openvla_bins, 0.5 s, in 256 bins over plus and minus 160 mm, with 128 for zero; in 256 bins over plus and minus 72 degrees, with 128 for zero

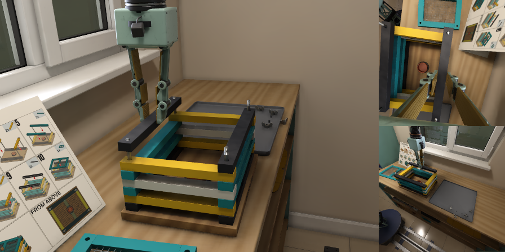R -89 -34 880, 2 93 36, -96 -9 28, 29. Base. Camera 492, -5 -93 -37

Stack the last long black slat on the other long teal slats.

127 130 129 129 129 127 18 128 128 128
